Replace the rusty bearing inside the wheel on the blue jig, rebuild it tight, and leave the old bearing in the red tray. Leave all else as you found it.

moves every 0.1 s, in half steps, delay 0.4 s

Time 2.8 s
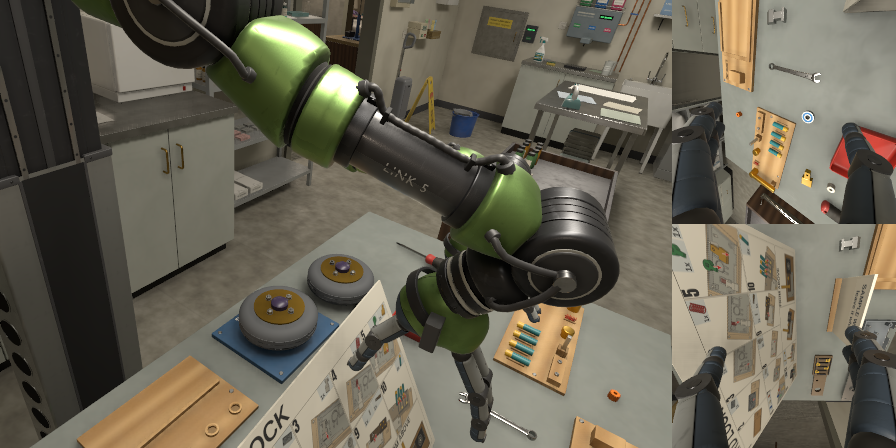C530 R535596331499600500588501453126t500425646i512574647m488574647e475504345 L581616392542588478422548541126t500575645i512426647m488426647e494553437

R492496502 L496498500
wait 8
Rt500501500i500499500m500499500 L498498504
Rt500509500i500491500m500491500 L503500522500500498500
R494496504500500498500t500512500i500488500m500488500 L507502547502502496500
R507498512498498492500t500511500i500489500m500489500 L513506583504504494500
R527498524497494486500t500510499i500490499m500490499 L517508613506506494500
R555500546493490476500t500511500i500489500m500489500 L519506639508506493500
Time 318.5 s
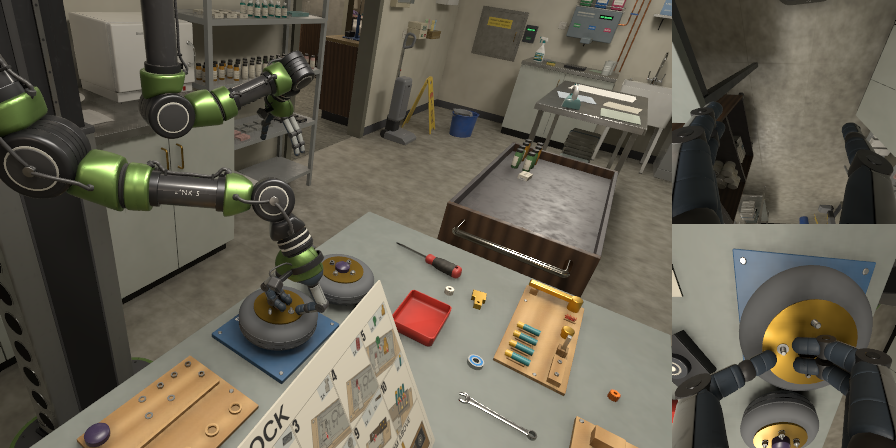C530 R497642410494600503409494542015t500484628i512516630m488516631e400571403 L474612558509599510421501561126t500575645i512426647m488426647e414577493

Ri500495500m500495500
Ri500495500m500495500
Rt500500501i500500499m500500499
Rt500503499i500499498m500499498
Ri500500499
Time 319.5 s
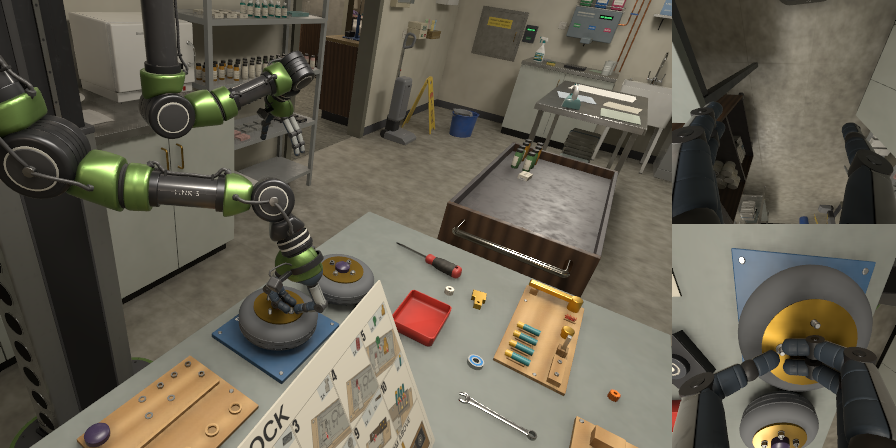C530 R497642410494600503409493542001t500487627i512507629m488506629e400571403 L474612558509599510421501561126t500575645i512426647m488426647e414577493

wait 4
Ri500499500
hold
hold
R496500498
R496496498
R496494498
R498492498t500500501
R498490500i500500501m500501501
R498490500
R498488500m500500501
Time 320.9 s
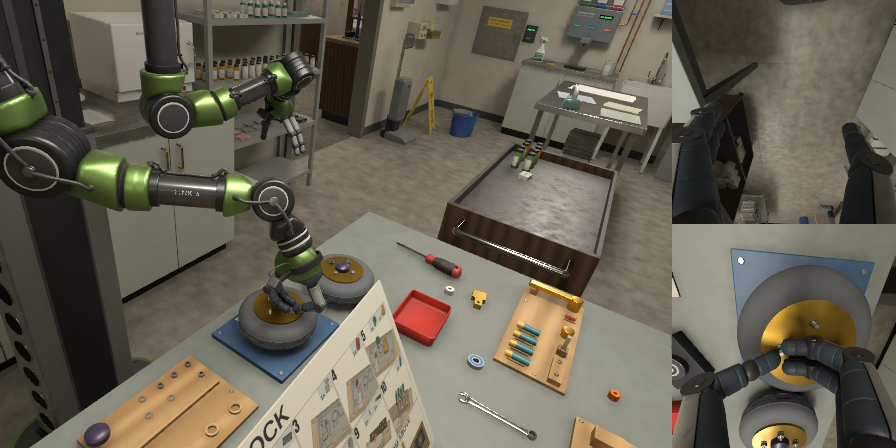C530 R496642410494600503409493542000t500488627i512506629m488505629e400571403 L474612558509599510421501561126t500575645i512426647m488426647e414577493

R498486500t500501501i500498500m500499501
R498482498t500503502
R496476498i500498500
R496466498t500504500
R496458500t500501499
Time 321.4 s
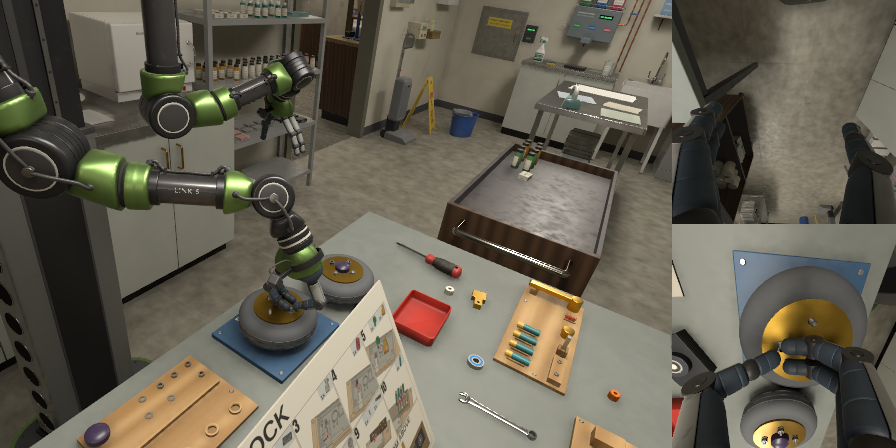C530 R497640410494600503409493542000t500488628i512506630m488505630e399571403 L474612558509599510421501561126t500575645i512426647m488426647e414577493

R498466500t500502498i500498499m500498499
Rt500503498m500497499
Ri500498499
Rt500502499m500498499
Rt500501500i500499500m500499500
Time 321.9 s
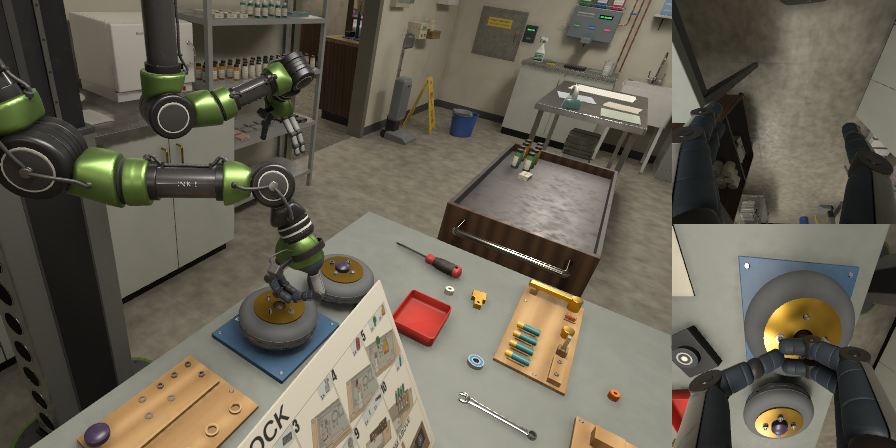C530 R496634410494600503409493542000t500492629i512504630m488504630e398571403 L474612558509599510421501561126t500575645i512426647m488426647e414577493

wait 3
R496504500t500500499i500500499m500500499
R496510500t500497500i500505500m500505500
R496520500t500492501i500510501m500510501
R498528502t500491501i500512501m500512501
R498534502
R498534502
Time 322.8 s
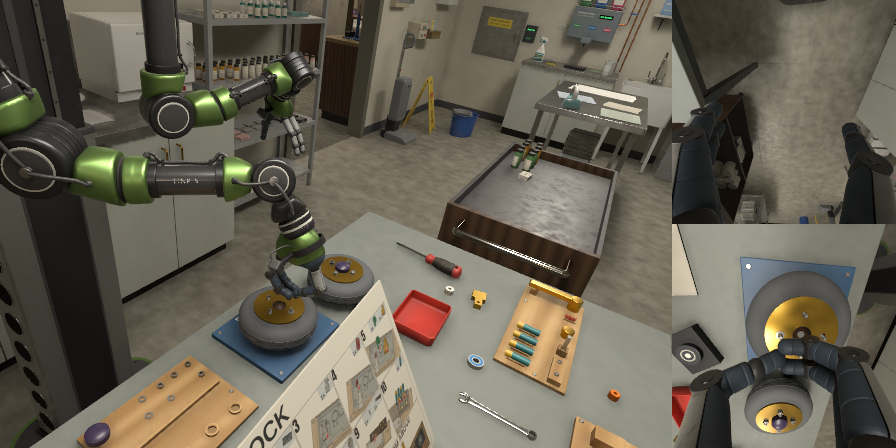C530 R497633410494600503409493542000t500493629i512503630m488503630e399571403 L474612558509599510421501561126t500575645i512426647m488426647e414577493

R496530500
R496522498
R496516498
R498510498
hold
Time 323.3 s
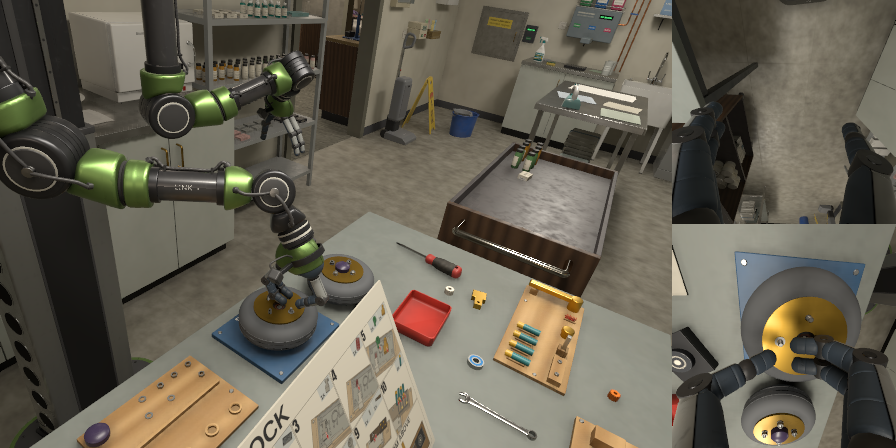C530 R497639411494600503409493542014t500484629i512515631m488515631e399571403 L474612558509599510421501561126t500575645i512426647m488426647e414577493

R496506500
Rt500498502
Rt500497503
hold
Rt500496503
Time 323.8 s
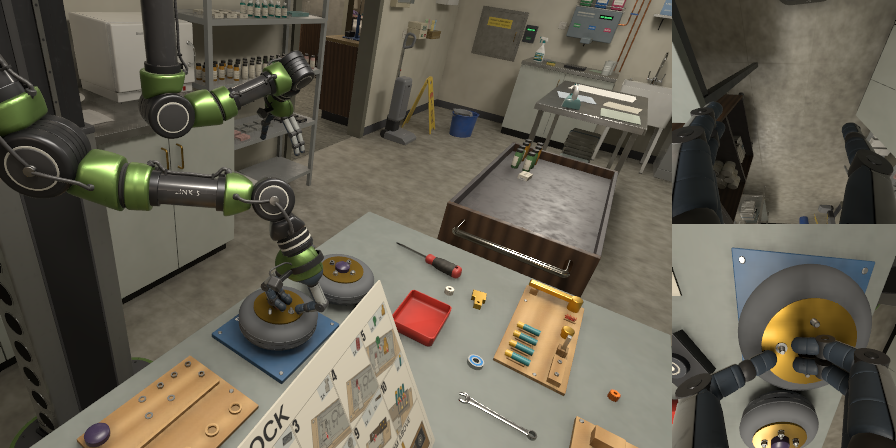C530 R497642411494600503409494542013t500485628i512516631m488515631e400570403 L474612558509599510421501561126t500575645i512426647m488426647e414577493

Rt500503502i500495500m500494500
hold
Ri500495500
R492506500t500504501i500495500m500494499
Rt500504501i500495500m500494499
Ri500495500
Rt500499501i500498499m500500499
Rt500501499i500497497m500500499
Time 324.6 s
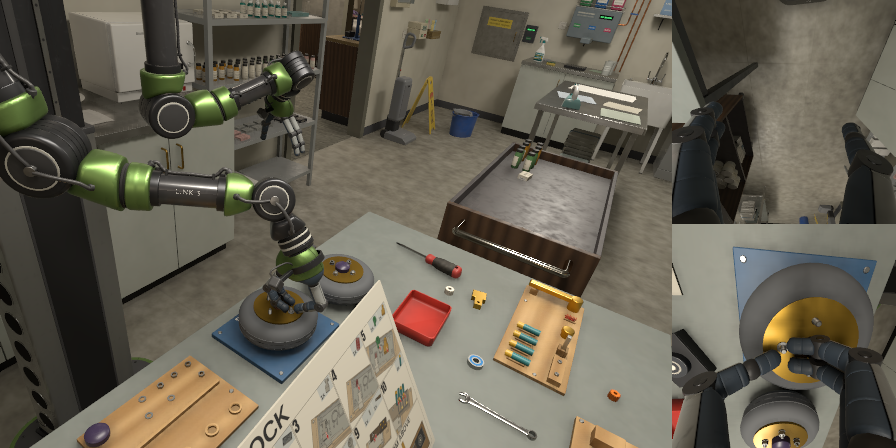C530 R497642411494600503409494542004t500489628i512511631m488510631e400570403 L474612558509599510421501561126t500575645i512426647m488426647e414577493

Rt500502498i500497497
Rt500503499i500496498m500499500
Ri500496498
Rt500502500
hold
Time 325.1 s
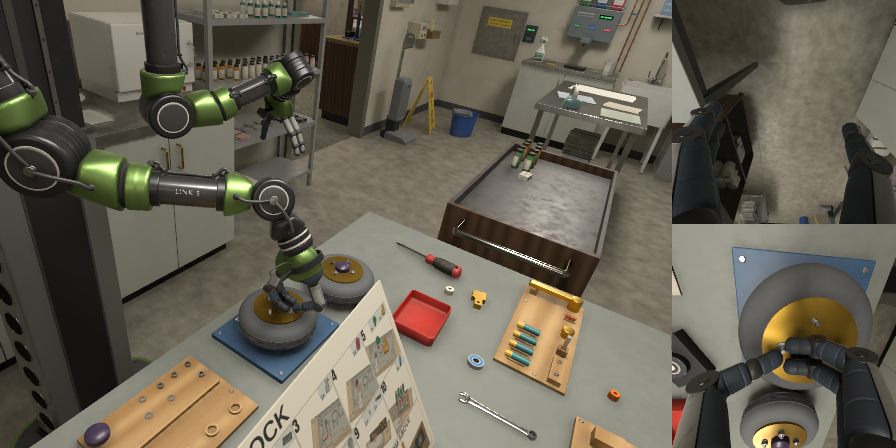C530 R497642411494600503409494542000t500491628i512510631m488506630e400571403 L474612558509599510421501561126t500575645i512426647m488426647e414577493

hold
R494502500
R494498500
R494496500
R496494500
R496492500
R498490500
R496488498
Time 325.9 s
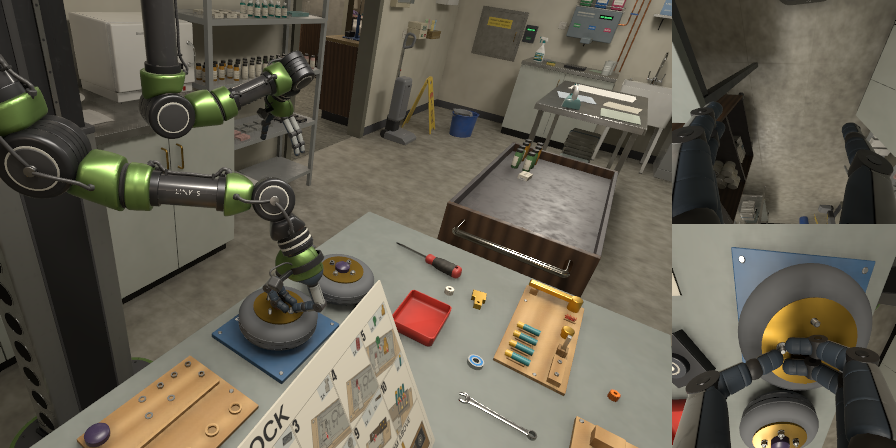C530 R497642411494600503409493542000t500491628i512510631m488505630e400571403 L474612558509599510421501561126t500575645i512426647m488426647e414577493

R496486498
R496482498
R498476500
R498464500
R498458500
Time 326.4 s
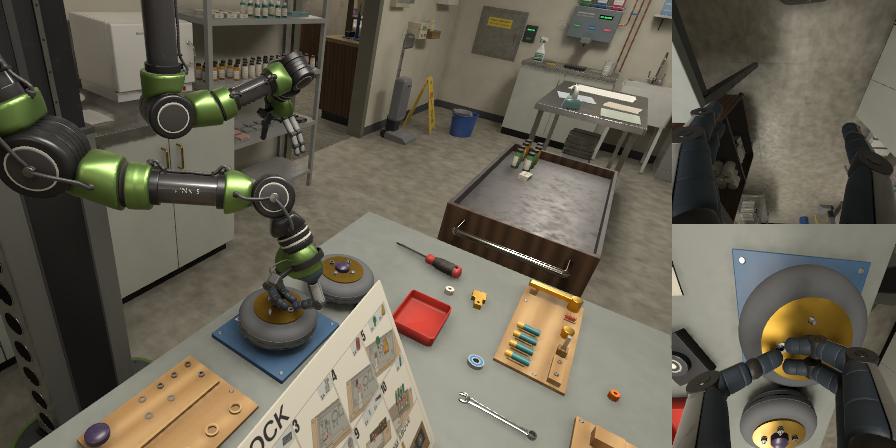C530 R497641411494600503409493542000t500490629i512509631m488505630e399571403 L474612558509599510421501561126t500575645i512426647m488426647e414577493

R498466500
hold
hold
Rt500504498m500499500
hold
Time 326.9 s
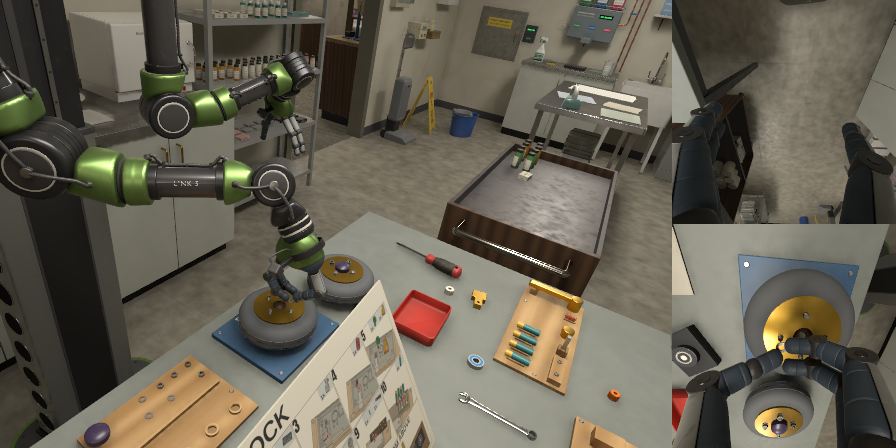C530 R497634411494600503409493542000t500490629i512509631m488505630e399571403 L474612558509599510421501561126t500575645i512426647m488426647e414577493

hold
R483498487498522500500
R467498476498548500500
R450500463496584500500
R443500456494608500500
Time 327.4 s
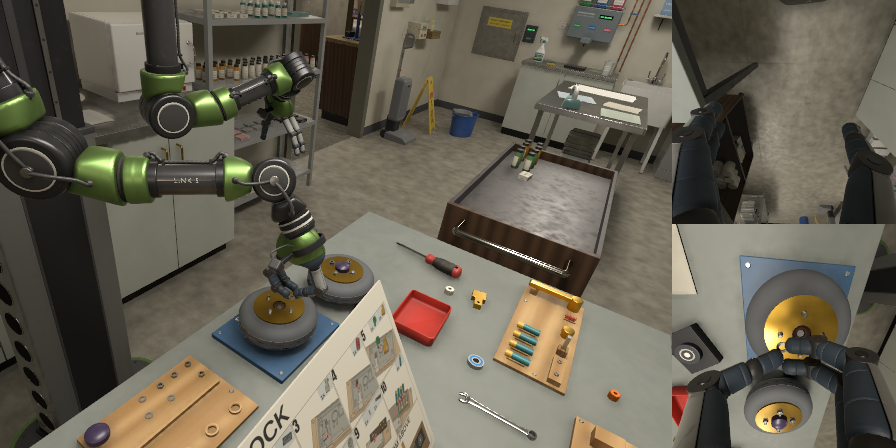C530 R497633411494600503409493542000t500491629i512510631m488504630e399571403 L474612558509599510421501561126t500575645i512426647m488426647e414577493

R437500452494626498500
R437498450494632494500
R435498450497634488500
R433500450501634482500
R431500450506634474500
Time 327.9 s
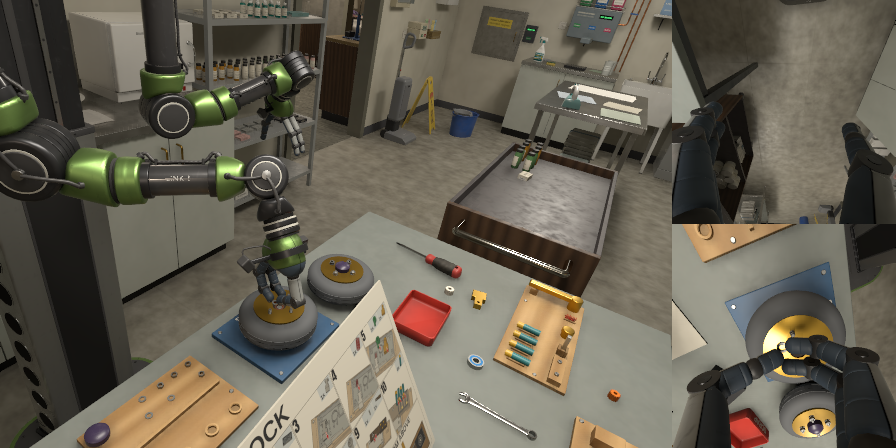C530 R489633405495600504440494580000t500491629i512510631m488504630e396572403 L474612558509599510421501561126t500575645i512426647m488426647e414577493

R431500450512634467500
R431500448519632457500
R431502450525630451500
R431502450531628456500
R433500450536628464500
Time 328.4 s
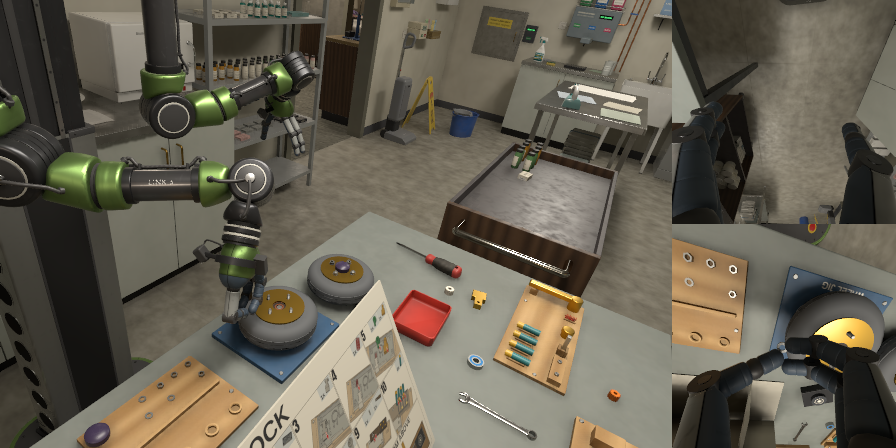C530 R476633394512599502533494594000t500491629i512510631m488504630e390574401 L474612558509599510421501561126t500575645i512426647m488426647e414577493

R435500450542626473500
R435500452545624479500
R437500452547622487500
R437498452551622493500
R439498450550622503500
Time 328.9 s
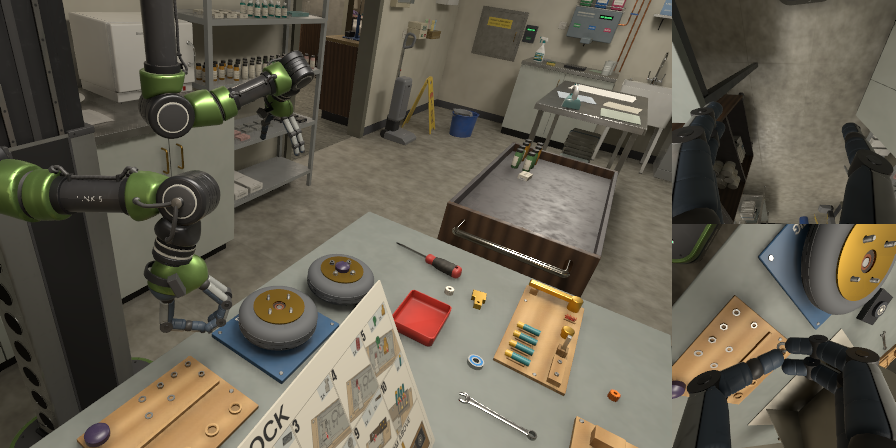C530 R462633383542591495588460524000t500491629i512510631m488504630e370577397 L474612558509599510421501561126t500575645i512426647m488426647e414577493

R439498450551624511500
R441500450549626521500
R443504452546628527500
R445516454542628529500
R450528459536630526500
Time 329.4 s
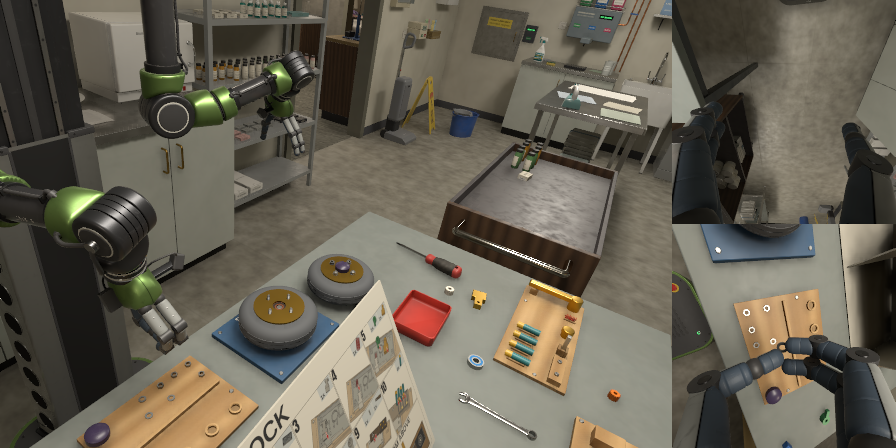C530 R449633373540591488565463433000t500491629i512510631m488504630e358577400 L474612558509599510421501561126t500575645i512426647m488426647e414577494

R460548467531632524500
R473562480523634519500
R485572491517634513500
R492574498511630509500
R496568500506612504500
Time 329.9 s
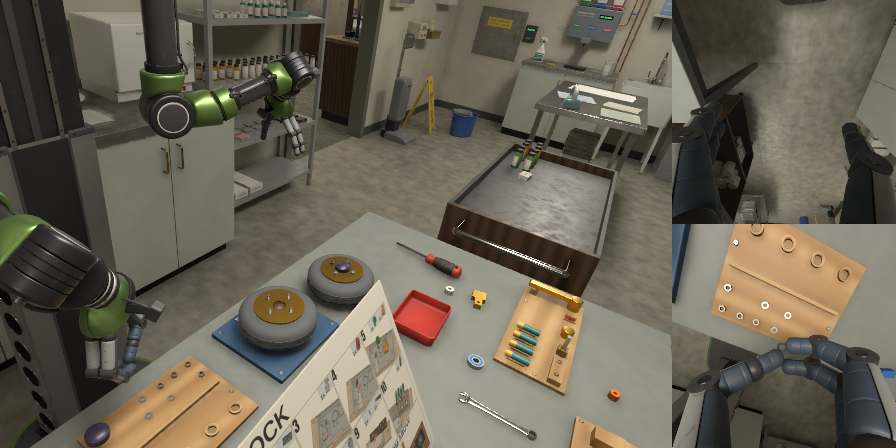C530 R437637363512599494482496402000t500491629i512510631m488504630e359577402 L474612558509599510421501561126t500575645i512426647m488426647e414577494

R498560502502586502500
R498546502500552500500
R498534500498524500500
R498522500
R498514500
